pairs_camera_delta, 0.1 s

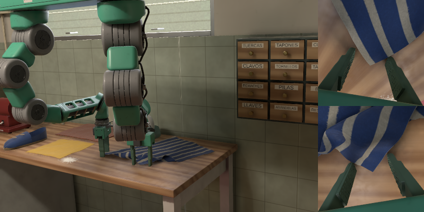R -72 248 1651, 5 98 20, 94 2 -33, 64. L -255 224 1816, 5 98 20, -16 21 -97, 61. Base. Camera 579, -5 -98 -20

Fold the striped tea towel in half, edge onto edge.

R: position x=+1 y=+8 z=+3 rotation rx=+0.0 ry=+0.1 rz=+0.0 grip=-37 | L: position x=+3 y=+8 z=+0 rotation rx=+0.0 ry=-0.1 rz=-0.1 grip=-37 | base forward=+0 left=+0 turn_left=+0.0
